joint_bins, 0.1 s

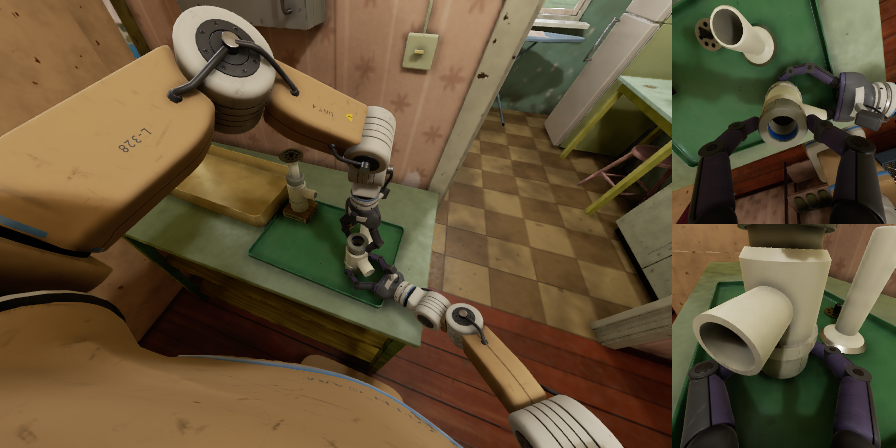R joints 24 0 -41 50 -32 12 91, 428 90 26, 37 89 -26, 92 -39 1, 58, tips 0 -39 146, 0 36 146. L joints 107 -3 -128 77 -54 24 -120, 430 94 142, 0 -1 -100, -38 -92 1, 49, tips 0 32 145, 0 -34 146. Torso joints 560. Base. Head 21 50. Camera 90 27 625, 59 23 -77, 36 -93 0

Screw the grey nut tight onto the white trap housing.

128 128 128 128 128 128 128 159 128 124 128 128 133 128 128 128 128 128 128 128 128 70 128 128 128 128 128 128 128 128 128 128 128 128
